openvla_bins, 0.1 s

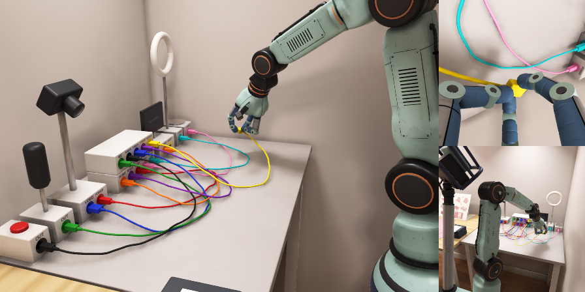R 68 -52 1162, -25 66 70, -47 -72 51, 11, tips 0 -7 132, 16 7 147, -16 5 147. Base. Camera 446, -2 -94 -35

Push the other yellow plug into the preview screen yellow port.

115 127 131 127 115 123 0 128 128 128 128 128 128 128 128 128 128 128 128
